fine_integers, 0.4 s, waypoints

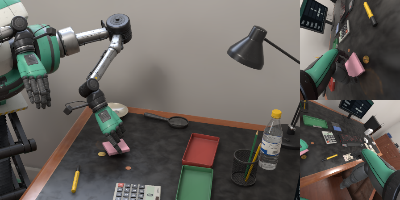R 469 45 274, 0 0 -100, 100 0 0, 96, tips 15 -12 123, 21 106 124, 4 106 125, -13 107 122, -28 104 102. L 502 302 34, 9 41 -91, -98 21 -1, 47, tips 18 -5 124, 15 -90 125, 6 -45 63, -11 -43 56, -22 -42 51. Camera 1802 -447 986, -73 50 -46, 55 84 4
46872,4508,27424,-22202,-22213,9,9600,1492,-1201,12307,2112,10563,12425,393,10631,12533,-1256,10666,12163,-2816,10434,10224,50196,30248,3354,-17494,21572,3789,4737,1783,-466,12445,1498,-8951,12528,613,-4456,6278,-1053,-4279,5555,-2220,-4156,5065

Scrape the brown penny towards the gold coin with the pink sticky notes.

46847,4537,27425,-22215,-22214,1,9600,1492,-1200,12307,2112,10562,12425,393,10631,12533,-1256,10666,12164,-2816,10434,10224,57102,30563,4456,-11864,24660,2598,3211,1725,-2953,12245,1677,-6606,12400,613,-4406,6344,-1076,-4303,5536,-2180,-4154,5054
